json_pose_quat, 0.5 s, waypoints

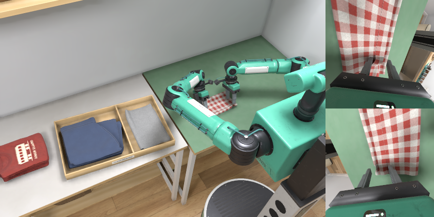R 534 -101 831, -30 0 -95, 95 -1 -30, 51. L 547 79 812, -59 0 -81, -81 1 59, 42. Base. Camera -338 843 2166, 57 -31 -76, -45 -89 3
{"right": {"position": [0.534, -0.101, 0.831], "rotation": [0.108, -0.702, -0.696, 0.109], "gripper": 0.051}, "left": {"position": [0.547, 0.079, 0.812], "rotation": [0.220, 0.668, -0.676, -0.219], "gripper": 0.042}, "base": [0.000, 0.000, 0.000]}

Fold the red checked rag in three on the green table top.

{"right": {"rotation": [0.109, -0.701, -0.696, 0.110]}, "left": {"position": [0.530, 0.079, 0.812], "rotation": [0.220, 0.668, -0.676, -0.220], "gripper": 0.038}}
